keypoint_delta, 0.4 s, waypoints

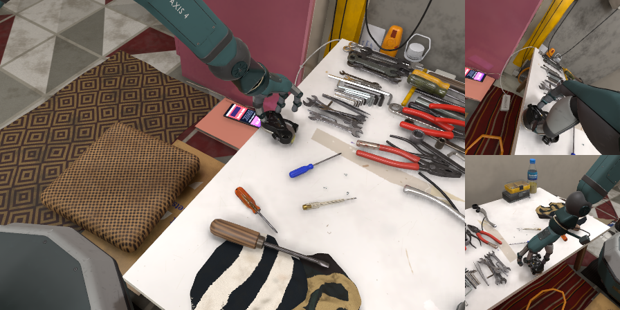R 85 642 661, 1 100 1, 85 -2 52, 45, tips 15 29 124, 21 72 126, 4 106 126. Camera 1086, 0 76 64, 100 0 0

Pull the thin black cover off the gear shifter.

R502493501495500495502500501t500500500i501500500m500499500
